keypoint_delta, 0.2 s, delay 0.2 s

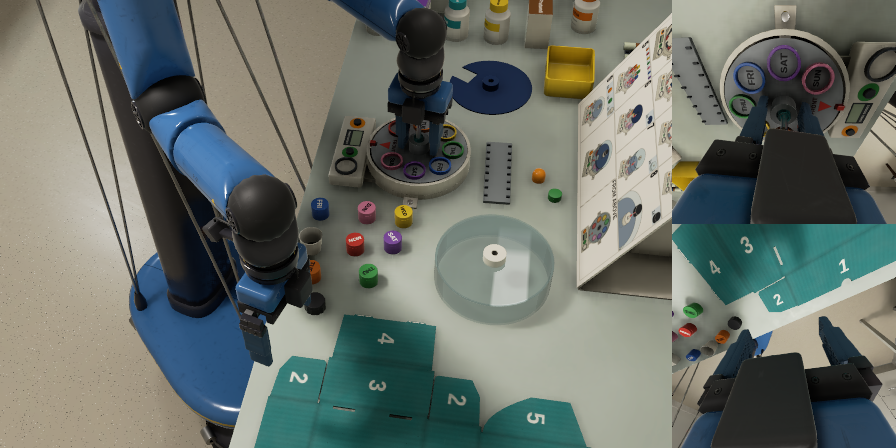R -122 969 692, 0 100 0, -45 0 -89, 94. L 85 1066 1128, 0 100 0, -93 0 36, 45. Base. Camera 1113, -4 75 66, 100 5 0

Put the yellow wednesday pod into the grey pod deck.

R500500500 L500473500495501500505501500 B500500500
